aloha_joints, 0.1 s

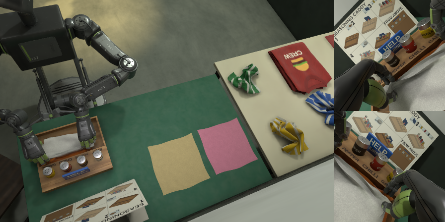R joints 86 40 -87 103 44 -66 65, 586 -122 52, 20 2 -98, 97 13 20, 18, tips 15 30 125, 24 63 126, 6 63 126, -10 40 66, -22 39 58. L joints 80 31 -80 102 38 -75 67, 582 69 53, 21 -2 -98, -97 11 -21, 21, tips 15 -28 124, 23 -64 126, 6 -65 126, -10 -40 66, -21 -39 59. Torso joints 277. Base. Camera 1033 164 1216, -37 26 -89, 38 92 11
[1.400, 0.542, -1.389, 1.775, 0.671, -1.305, 1.161, 0.22, 0.015, -0.028, 0.124, 0.023, -0.064, 0.126, 0.006, -0.065, 0.126, -0.010, -0.040, 0.066, -0.021, -0.039, 0.059, 1.508, 0.693, -1.525, 1.800, 0.776, -1.153, 1.135, 0.19, 0.015, 0.030, 0.125, 0.024, 0.063, 0.126, 0.006, 0.063, 0.126, -0.010, 0.040, 0.066, -0.022, 0.039, 0.058, 0.277, 0.000, 0.000, 0.000]

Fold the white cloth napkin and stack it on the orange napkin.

[1.443, 0.556, -1.358, 1.757, 0.805, -1.332, 1.071, 0.19, 0.015, -0.030, 0.124, 0.023, -0.064, 0.126, 0.006, -0.063, 0.126, -0.010, -0.040, 0.066, -0.021, -0.039, 0.059, 1.553, 0.678, -1.502, 1.764, 0.909, -1.184, 1.045, 0.19, 0.015, 0.030, 0.125, 0.023, 0.064, 0.126, 0.007, 0.064, 0.126, -0.010, 0.040, 0.066, -0.021, 0.039, 0.059, 0.277, 0.000, 0.000, 0.000]
